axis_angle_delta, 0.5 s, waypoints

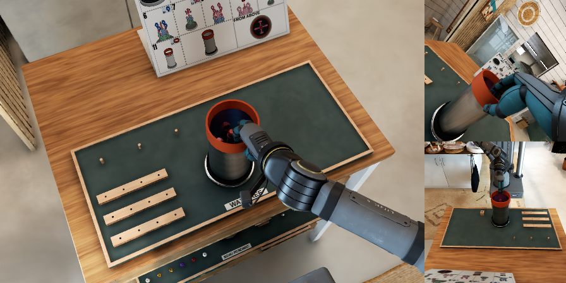R 440 -6 220, 34 -1 -94, 94 -2 34, 21, tips 13 23 105, 20 56 106, 6 56 106. Base. Camera 103 209 968, 43 -19 -88, -41 -91 -1

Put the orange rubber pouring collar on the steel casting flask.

position: -0.1 0.0 1.4; gripper: 2.3; thumb: 0.0 -0.1 0.0; index: 0.0 0.1 -0.1; middle: 0.0 0.1 -0.1
base: 0.0 0.1 0.0
